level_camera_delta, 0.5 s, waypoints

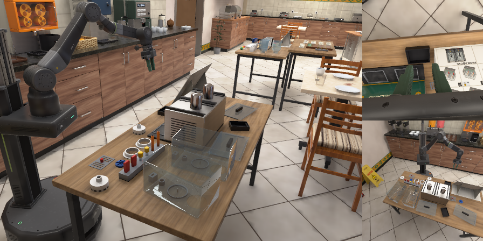R -175 437 1746, 20 97 -10, 43 0 90, 32. Base. Camera 714, 2 42 91, 100 -4 0

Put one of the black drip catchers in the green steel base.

R542623434507500513500 B500500500
